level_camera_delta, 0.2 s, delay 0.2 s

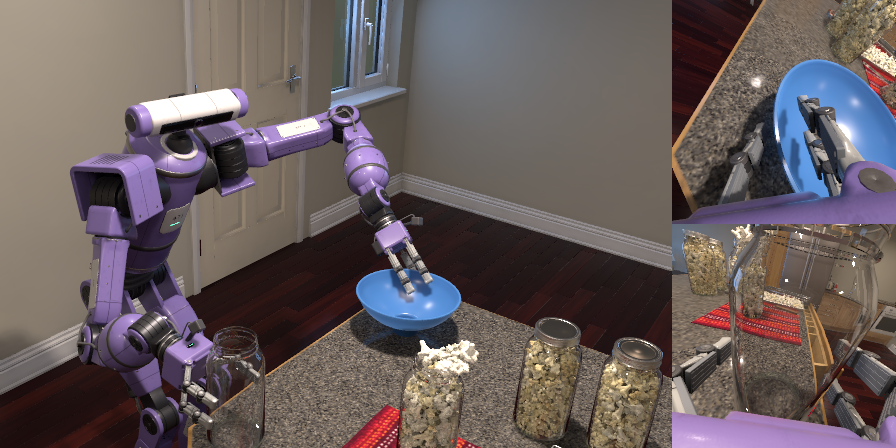R -148 901 1192, 81 22 -54, -55 1 -84, 128. L 262 919 1736, 49 66 -57, -24 -52 -82, 50. Camera 1005, 2 40 92, 100 -5 0

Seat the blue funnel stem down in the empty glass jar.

R504500497500500500500 L501503498500500500488
